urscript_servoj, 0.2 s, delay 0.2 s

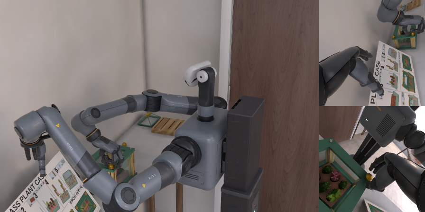R joints 103 3 -66 62 130 -110 -106, 392 182 174, 0 1 -100, -96 -27 0, 36, tips 17 21 124, 26 73 125, 6 73 125, -13 40 67. L joints 13 86 33 92 109 -103 -25, 450 499 334, 1 -1 -100, -76 64 -1, 96, tips 17 13 122, 29 -106 123, 6 -107 125, -18 -107 121. Torso joints 571. Camera -451 1290 1015, 44 -81 -39, -88 -47 -3
servoj([1.7978, 0.0457, -1.1495, 1.0865, 2.2759, -1.9256, -1.8564]) # right
rq_move(160) # right
set_thumb([0.017, 0.021, 0.124]) # right
set_index([0.026, 0.073, 0.125]) # right
set_middle([0.006, 0.073, 0.125]) # right
set_ring([-0.013, 0.040, 0.067]) # right
servoj([0.2285, 1.5063, 0.5793, 1.5979, 1.9004, -1.7981, -0.4412]) # left
rq_move(0) # left
set_thumb([0.017, 0.013, 0.122]) # left
set_index([0.029, -0.106, 0.123]) # left
set_middle([0.006, -0.107, 0.125]) # left
set_ring([-0.018, -0.107, 0.121]) # left
set_torso([0.571])

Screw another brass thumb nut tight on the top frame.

servoj([1.7963, 0.0393, -1.1506, 1.0671, 2.2666, -1.9325, -1.8689]) # right
rq_move(161) # right
set_thumb([0.016, 0.021, 0.124]) # right
set_middle([0.006, 0.074, 0.124]) # right
servoj([0.2289, 1.5069, 0.5784, 1.5991, 1.9008, -1.7975, -0.4399]) # left
